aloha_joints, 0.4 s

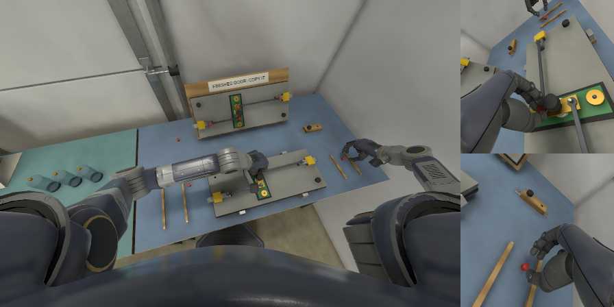R joints 86 68 -103 52 123 -42 -70, 459 -560 47, 8 2 -100, 96 26 8, 24, tips 15 28 124, 24 66 125, 6 66 125, -10 40 66, -21 39 60. L joints 21 40 -93 98 27 -55 20, 363 -115 78, 4 -6 -100, -50 86 -7, 5, tips 15 -37 124, 24 -57 125, 6 -57 125, -10 -43 56, -22 -42 51. Torso joints 698. Base. Head 0 60. Camera 99 -3 692, 50 0 -87, 0 -100 0
[0.368, 0.696, -1.622, 1.715, 0.467, -0.963, 0.350, 0.05, 0.015, -0.037, 0.124, 0.024, -0.057, 0.125, 0.006, -0.057, 0.125, -0.010, -0.043, 0.056, -0.022, -0.042, 0.051, 1.493, 1.190, -1.801, 0.912, 2.144, -0.739, -1.226, 0.25, 0.015, 0.028, 0.124, 0.024, 0.066, 0.125, 0.006, 0.066, 0.125, -0.010, 0.040, 0.066, -0.021, 0.039, 0.060, 0.698, 0.000, 0.000, 0.000, 0.001, 1.049]

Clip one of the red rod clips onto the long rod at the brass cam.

[0.368, 0.696, -1.622, 1.715, 0.467, -0.963, 0.349, 0.16, 0.016, -0.030, 0.125, 0.024, -0.064, 0.125, 0.006, -0.064, 0.125, -0.010, -0.043, 0.057, -0.022, -0.042, 0.051, 1.493, 1.190, -1.801, 0.912, 2.143, -0.739, -1.226, 0.25, 0.015, 0.027, 0.124, 0.024, 0.066, 0.125, 0.006, 0.066, 0.125, -0.010, 0.040, 0.066, -0.021, 0.039, 0.060, 0.698, 0.000, 0.000, 0.000, 0.002, 1.047]
